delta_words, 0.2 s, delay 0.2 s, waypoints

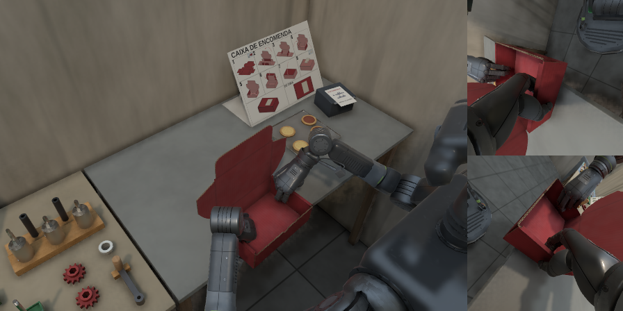R 166 961 771, -10 98 18, -73 5 -69, 5, tips 14 34 124, 23 54 123, 6 54 123, -10 43 55, -22 42 51. L -7 960 611, -44 85 30, -88 -34 -33, 4, tips 18 -39 122, 23 -62 124, 5 -54 122, -10 -43 56, -22 -42 51. Base. Camera 1838, 0 71 71, 100 0 0

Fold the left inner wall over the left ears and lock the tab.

R down 7 near 3 tipnear 1 close 5t501517494i500497499m500497499r500500502l500500500 L left 1 down 2 near 1 ccw 3 tipright 4 close 4t495475488i499513496m500510495r500500500l500500500 B500501500
